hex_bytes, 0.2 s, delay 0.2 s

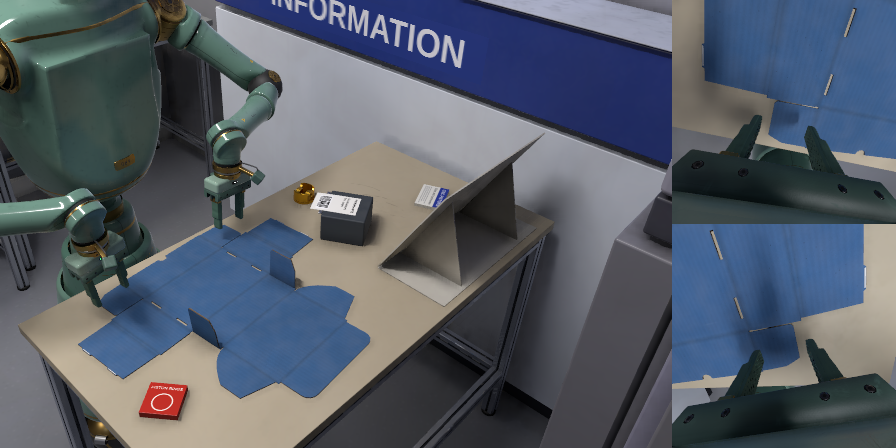R -445 915 1012, 9 100 4, -60 9 -80, 60. L -233 915 1289, -2 99 -11, -61 -10 -79, 60. Base. Camera 961, 2 58 81, 100 -3 0

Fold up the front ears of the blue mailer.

7D580A8AE80080080074D7D27F48AA80080080073C800800800
